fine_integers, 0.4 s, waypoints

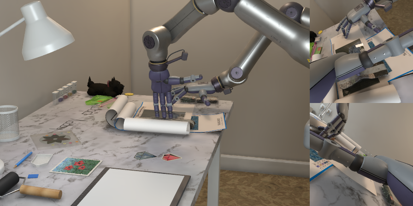R 640 167 725, 32 29 -90, 69 58 43, 99, tips 134 1 35, 29 116 137, 5 117 137, -21 151 116. L 515 390 795, -41 27 -87, -62 62 49, 81, tips 134 0 35, 28 -115 137, 5 -81 138, -18 -116 134. Camera -645 1591 1284, 69 -68 -26, -70 -71 0
64039,16719,72469,12172,26348,6077,9917,13406,99,3484,2851,11589,13681,550,11743,13713,-2115,15067,11621,51513,39030,79481,11012,-25680,-6159,8122,13399,-50,3466,2841,-11500,13722,550,-8143,13771,-1767,-11641,13396

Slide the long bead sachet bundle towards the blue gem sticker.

63864,16640,71894,12237,26493,5799,8299,13406,96,3477,2745,10833,13902,550,11208,13853,-2094,15054,11633,51073,39510,78466,11193,-27273,-2632,8159,13397,-37,3464,2839,-11514,13704,550,-8244,13804,-1714,-11555,13396
